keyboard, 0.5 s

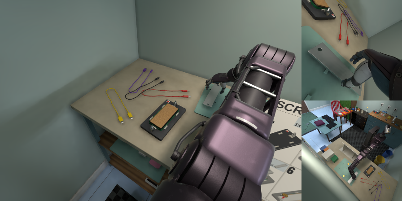R 340 464 563, 10 98 16, -82 -2 58, 58, tips 12 4 105, 20 74 105, 5 75 105, -8 34 56, -18 33 50. Base. Head -53 44. Camera 1364, 0 70 72, 100 0 0

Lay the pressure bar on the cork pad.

-
